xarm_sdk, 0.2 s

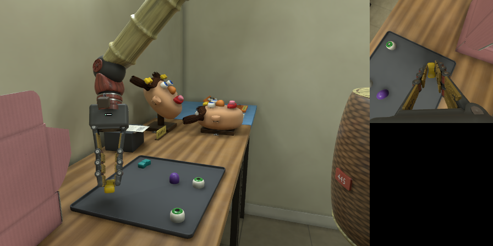R 734 -30 63, -8 46 -89, 98 19 1, 23. Camera 533 557 360, 4 -97 -26, -100 -4 0
arm.set_servo_cartesian([734.0, -30.3, 63.5, 179.4, -27.6, 101.4])
arm.set_gripper_position(146)

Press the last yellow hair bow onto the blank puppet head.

arm.set_servo_cartesian([702.8, -68.5, 82.9, 180.0, -27.8, 112.1])
arm.set_gripper_position(79)
